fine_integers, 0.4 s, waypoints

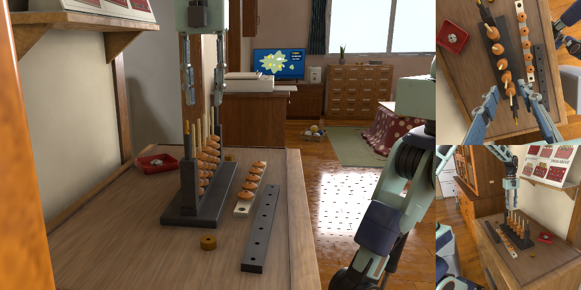R 480 -282 240, 0 -1 -100, -73 68 -1, 44. Base. Camera 846 346 339, -51 -81 -27, -84 54 -2
48023,-28207,24034,12463,-28823,112,4361,0,0,0

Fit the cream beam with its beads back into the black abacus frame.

42914,-28692,22882,12144,-28961,8,4361,-7,-7,0
